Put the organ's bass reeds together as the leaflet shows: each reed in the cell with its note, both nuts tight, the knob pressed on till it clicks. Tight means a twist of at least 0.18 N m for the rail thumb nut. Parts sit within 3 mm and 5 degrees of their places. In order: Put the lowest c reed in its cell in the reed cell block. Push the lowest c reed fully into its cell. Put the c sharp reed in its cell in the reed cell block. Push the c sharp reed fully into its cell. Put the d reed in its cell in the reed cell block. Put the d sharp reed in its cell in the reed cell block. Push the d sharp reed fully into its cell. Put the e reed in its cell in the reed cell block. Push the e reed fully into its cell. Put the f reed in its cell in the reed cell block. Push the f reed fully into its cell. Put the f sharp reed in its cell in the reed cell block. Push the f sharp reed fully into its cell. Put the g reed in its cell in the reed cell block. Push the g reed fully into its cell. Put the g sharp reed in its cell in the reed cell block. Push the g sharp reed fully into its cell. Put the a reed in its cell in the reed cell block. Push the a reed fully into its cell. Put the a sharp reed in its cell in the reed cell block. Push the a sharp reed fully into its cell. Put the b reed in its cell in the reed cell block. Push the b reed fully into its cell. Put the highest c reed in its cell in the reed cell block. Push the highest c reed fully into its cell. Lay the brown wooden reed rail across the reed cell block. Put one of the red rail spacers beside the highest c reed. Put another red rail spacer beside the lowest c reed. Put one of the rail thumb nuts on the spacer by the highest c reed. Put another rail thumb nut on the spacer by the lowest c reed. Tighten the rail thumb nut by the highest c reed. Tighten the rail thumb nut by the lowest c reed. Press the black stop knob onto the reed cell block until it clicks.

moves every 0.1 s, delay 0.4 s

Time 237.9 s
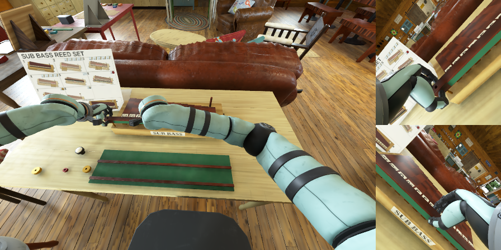C552 R478604337498599511503489599015t513523604i520551606m505551605e551579297 L417609339501600505496505400008t514476591i515448592m505463554e372552255

R501500501 L501500501
R503500501 L503500501
R501500501 L501500501
R499499501 L499500501
R501499501t500512497i500494498m500496499 L501500501
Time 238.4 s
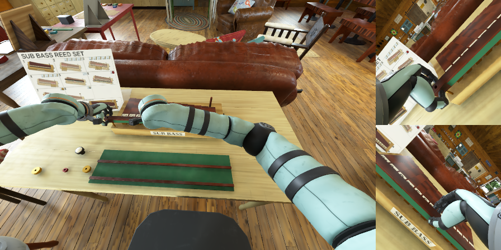C552 R478604337498599511503489599015t513523604i520551606m505551605e551578297 L417609340501600505496505400009t514476591i515448592m505462552e372552255

R503498500 L503500501
R501497500 L501498500
R499497500 L499498499
R501498500 L501498500
R504498500 L504499500
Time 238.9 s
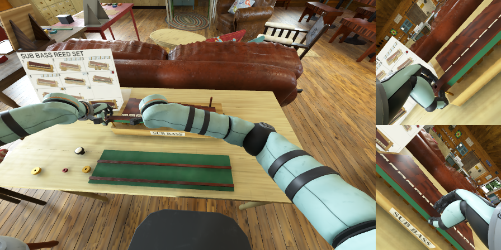C552 R478605338498599511503489599015t513523604i520551606m505551605e551578297 L417609340501600505496505400009t514476591i515448592m505462552e373553256

R502498498 L502499498
R499499497 L499499497
R500500497 L499500497
R502501497 L501501497
hold
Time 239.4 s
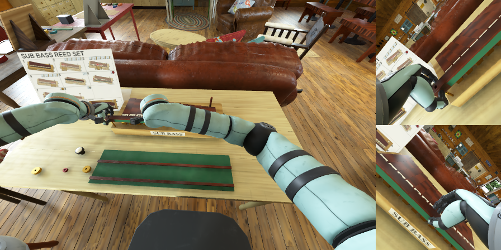C552 R479605338498599511503489599015t513523605i521551606m505551605e552578297 L418609341501600505496505400009t514476591i515448592m505462552e373553256

hold
hold
R501502497 L501503497
R501506497 L501507496
R500505498 L500507497
R500501499 L500504498
